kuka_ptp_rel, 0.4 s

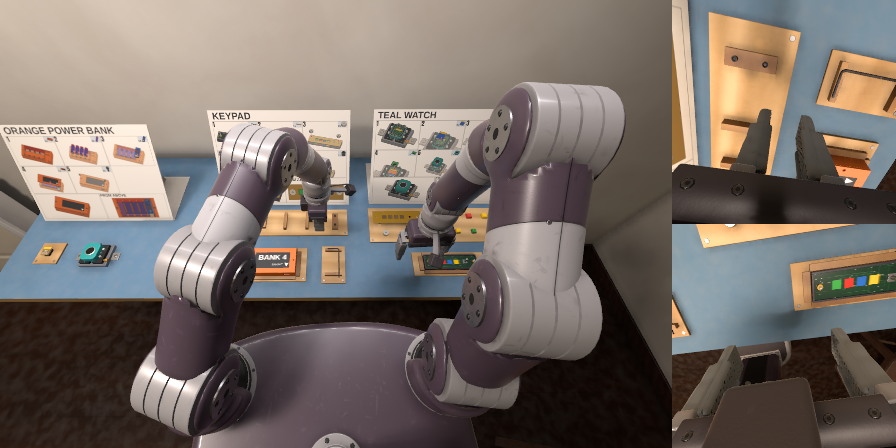R joints 9 11 30 120 0 18 -9, 339 -234 143, 1 0 -100, 0 -100 0, 94. L joints -22 48 17 80 0 35 109, 488 17 75, 0 0 -100, -100 5 0, 28. Torso joints 716. Base. Camera 12 -5 799, 54 -3 -84, -6 -100 0

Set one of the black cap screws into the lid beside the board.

R: PTP_REL {A1 0.00, A2 -0.08, A3 0.03, A4 0.10, A5 0.01, A6 -0.07, A7 0.00}
L: PTP_REL {A1 -2.99, A2 9.69, A3 -3.79, A4 -11.31, A5 -0.07, A6 5.38, A7 3.06}
